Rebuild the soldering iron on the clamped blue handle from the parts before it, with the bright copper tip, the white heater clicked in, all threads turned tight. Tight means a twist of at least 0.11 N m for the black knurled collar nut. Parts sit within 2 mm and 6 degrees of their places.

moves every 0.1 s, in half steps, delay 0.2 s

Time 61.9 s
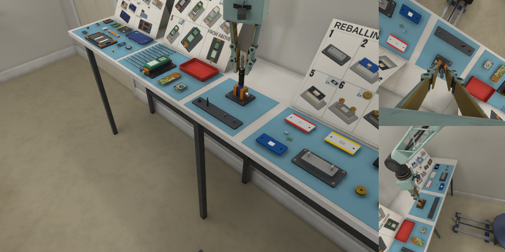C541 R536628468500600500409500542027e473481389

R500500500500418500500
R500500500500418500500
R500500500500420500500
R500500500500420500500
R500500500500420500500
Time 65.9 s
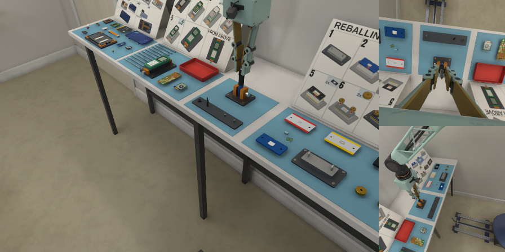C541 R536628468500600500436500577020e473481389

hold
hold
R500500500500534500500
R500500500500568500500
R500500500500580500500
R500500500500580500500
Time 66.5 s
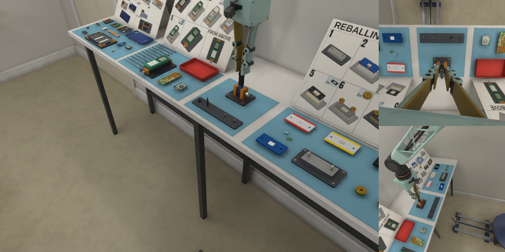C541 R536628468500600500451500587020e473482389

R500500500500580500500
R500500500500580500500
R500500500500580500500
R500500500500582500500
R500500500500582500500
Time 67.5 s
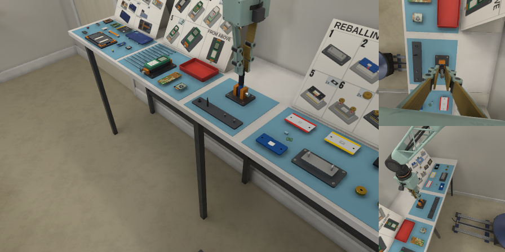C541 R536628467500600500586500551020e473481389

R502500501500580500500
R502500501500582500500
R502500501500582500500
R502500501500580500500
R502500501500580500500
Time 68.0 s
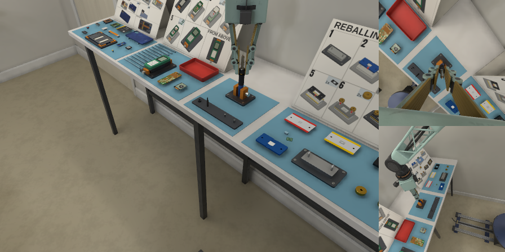C541 R536628467500600500597500477020e473481389

R502500501500580500500
R502500501500580500500
R502500501500580500500
R502500501500580500500
R502500501501582498500
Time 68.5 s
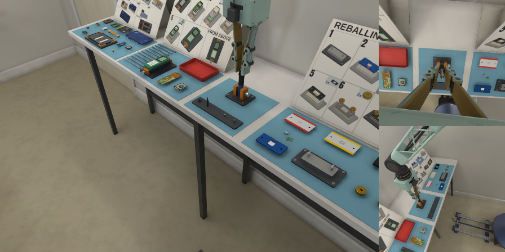C541 R536628468500600500554500416020e473482389

R502500501501582498500
R502500501500580500500
R502498501500580500500
R502498501500580500500
R502498501501580498500
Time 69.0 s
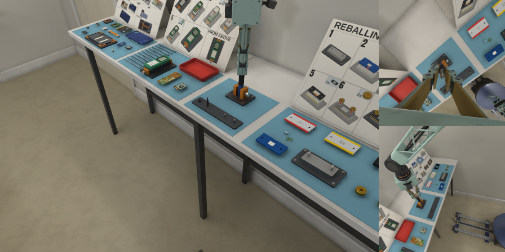C541 R536628468500600499480499402020e473482389

R503498499500580500500
R502498501500580500500
R502498501500582500500
R500498500501582498500
R501498498500580500500
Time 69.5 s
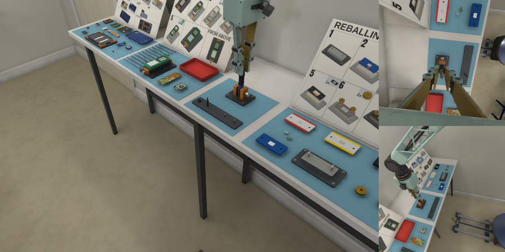C541 R536628468499600500417499444020e473482389

R501498498500580500500
R500498500500580500500
R500498500500580500500
R500498500500576500510
R500498500500548500507
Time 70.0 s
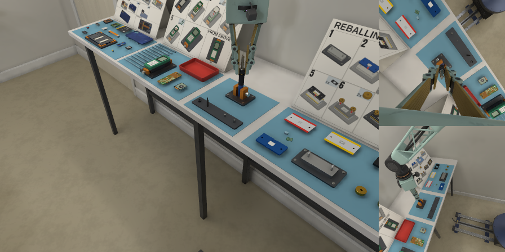C541 R536628468500600500401500517020e473481389

hold
R500498500500502500500
hold
hold
hold
hold
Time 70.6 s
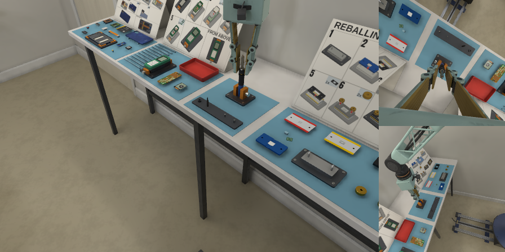C541 R536628468500600500411500545027e473481389

R500502500500468500500
R500502500500436500500
R500502500500424500500
R500500500500424500500
R500500500500424500500
R500500500500424500500
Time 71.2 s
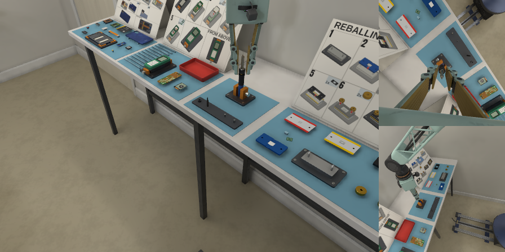C541 R536629468500600500400500501027e473482389

R500500500500424500500
R500500500500424500500
R500500500500424500500
R500500500500424500500
R500500500500424500500
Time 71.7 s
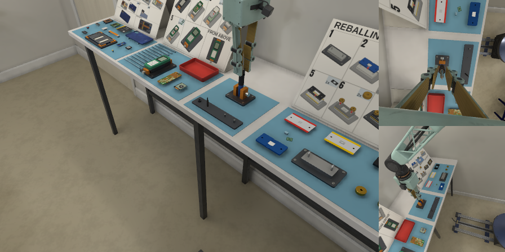C541 R536628468500600500425500434027e473482389

R500500500500424500500
R500500500500426500500
R500500500500426500500
R500500500500424500500
R500500500500424500500
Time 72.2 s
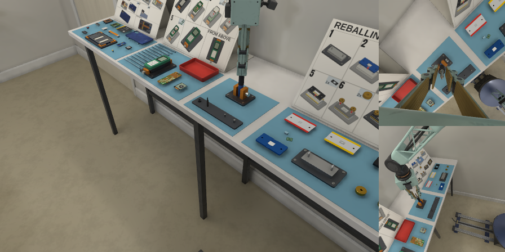C541 R536629468500600500487500401027e473482389

R500500500500424500500
R500500500500424500500
R500500500500424500500
R500500500500426500500
R500500500500426500500
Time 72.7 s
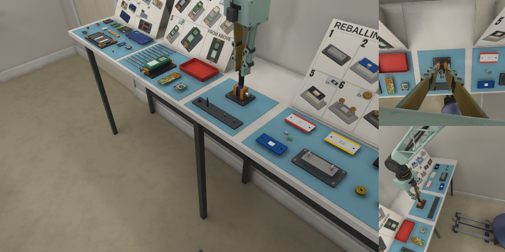C541 R536629468500600500556500417027e473482389

R500500500500424500500
R500500500500424500500
R500500500500424500500
R500500500500424500500
R500500500500430500482
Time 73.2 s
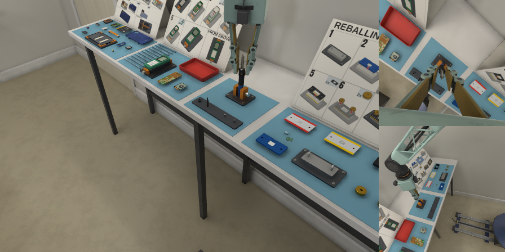C541 R536629468500600500597500475027e473481389

R500500500500456500500
R500500500500484500500
hold
hold
hold
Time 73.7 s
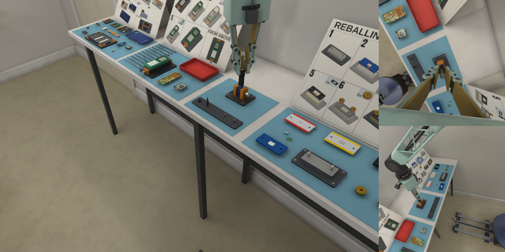C541 R536629468500600500599500517020e473482389

hold
R500500500500534500500
R500500500500568500500
R500500500500580500500
R500500500500582500500
R500500500500582500500
R500500500500580500500
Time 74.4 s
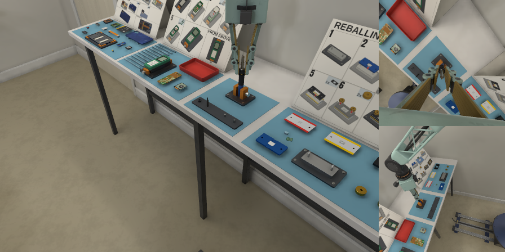C541 R536629468500600500597500477020e473482389

R500500500500580500500
R500500500500582500500
R500500500500582500500
R500500500500580500500
R500500500500580500500
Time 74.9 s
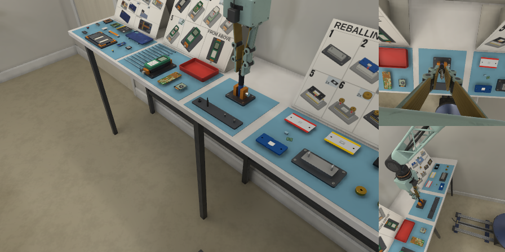C541 R536629468500600500553500415020e473481389

R500500500500582500500
R500498500500582500500
R500498500500582500500
R500500500500582500500
R500500500500582500500
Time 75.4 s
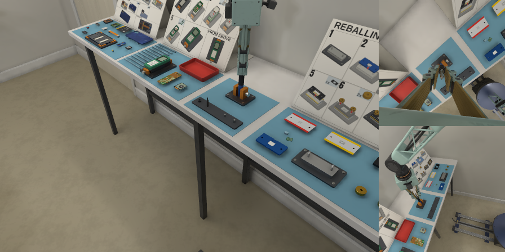C541 R536629468500600500479500402021e473481389

R500500500500582500500
R500500500500582500500
R500500500500582500500
R500500500500580500500
R500500500500572500500
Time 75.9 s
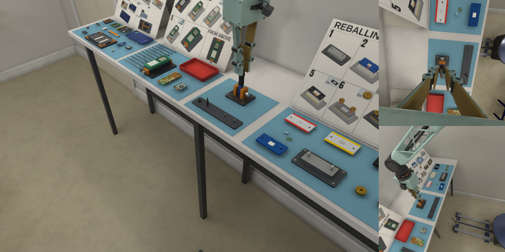C541 R536629468500600500416500445021e473482389

R502500501500564500500
R502500501500554500500
R500500500500544500500
R500500500501536498500
R500500500501530498500
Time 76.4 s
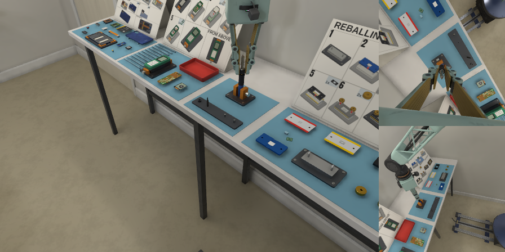C541 R536628468499600500400499506021e474482389

R500500500500522500500
R500500500499516502500
R500500500500510500500
hold
hold
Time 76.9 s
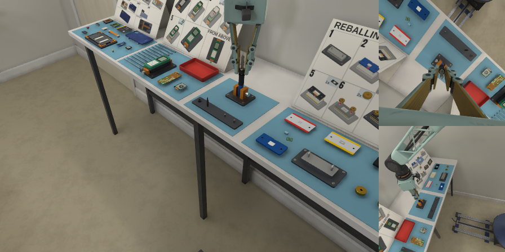C541 R536629468500600500405500531021e473482389

R500500500500504500500
R500500500500508500540
R500500500500510500500
R500500500500508500500
R500500500500506500500
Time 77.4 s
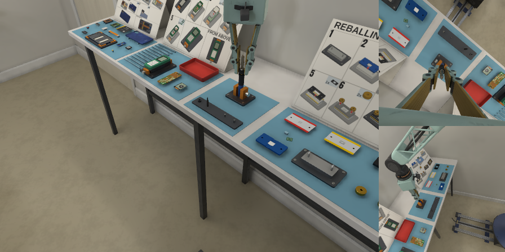C541 R536629468500600500406500534021e473481389

R500498500
R500486500
R500470500
R500446500
R500430500
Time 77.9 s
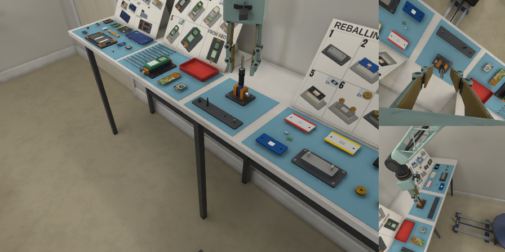C541 R536628468500600500408500539061e473481389

R500420500
R499418497
R493432489501500498500
R484448479505500496500
R470466467511500493500
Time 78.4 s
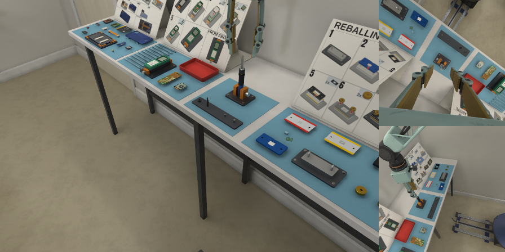C541 R536609467501600501408500539061e470469385

R462476453516500488500
R456478445518500485500
R456478445518500485500
R464486454512500491500
R477492468507500495500
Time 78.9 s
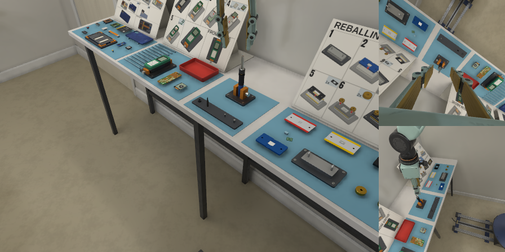C541 R528599457510599513408505539061e461444373

R489498487
hold
hold
hold
hold
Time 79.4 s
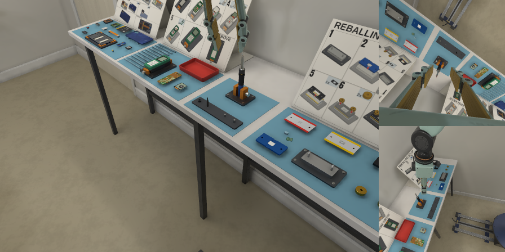C541 R522597450517596521408507539061e455433367

R500500500500500500500
hold
hold
hold
hold
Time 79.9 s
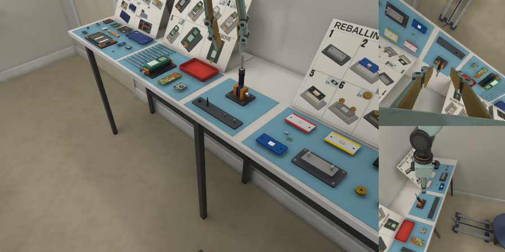C541 R522597450516597520408507539061e455433367

hold
hold
hold
hold
hold
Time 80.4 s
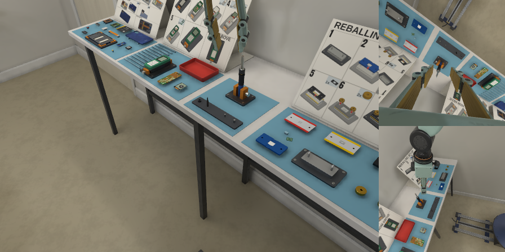C541 R522597450516597520408507539061e455433367

done
